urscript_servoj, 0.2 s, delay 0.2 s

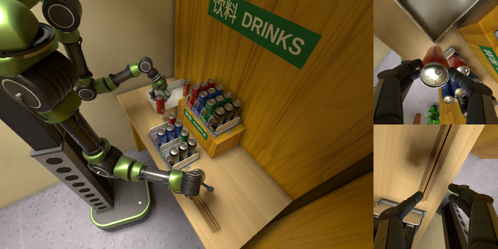R joints 31 3 94 38 -86 105, 474 -379 131, 0 -1 -100, -71 -70 1, 49, tips 0 -33 145, 12 32 146, -12 33 146. L joints -1 -12 127 19 -80 151, 425 177 234, 0 1 -100, 84 -54 -1, 49, tips 0 32 145, 12 -34 146, -12 -33 146. Torso joints 831. Base. Camera 293 -662 1010, 23 60 -77, 96 -29 6
servoj([0.5421, 0.0493, 1.6455, 0.6678, -1.5097, 1.8390]) # right
rq_move(156) # right
set_thumb([0.000, -0.033, 0.145]) # right
set_index([0.012, 0.032, 0.146]) # right
set_middle([-0.012, 0.033, 0.146]) # right
servoj([-0.0234, -0.2111, 2.2172, 0.3393, -1.3961, 2.6379]) # left
rq_move(156) # left
set_thumb([0.000, 0.032, 0.145]) # left
set_index([0.012, -0.034, 0.146]) # left
set_middle([-0.012, -0.033, 0.146]) # left
set_torso([0.831])
set_base([0.000, 0.000, 0.0000])

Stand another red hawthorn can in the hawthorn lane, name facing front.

rq_move(155) # right
set_thumb([0.000, -0.034, 0.145]) # right
set_index([0.012, 0.033, 0.146]) # right
servoj([-0.3248, -0.1809, 2.1493, 0.2281, -1.3057, 2.8134]) # left
rq_move(185) # left
set_thumb([0.000, 0.012, 0.139]) # left
set_index([0.012, -0.016, 0.142]) # left
set_middle([-0.012, -0.016, 0.142]) # left
set_base([0.000, 0.000, 0.0001])
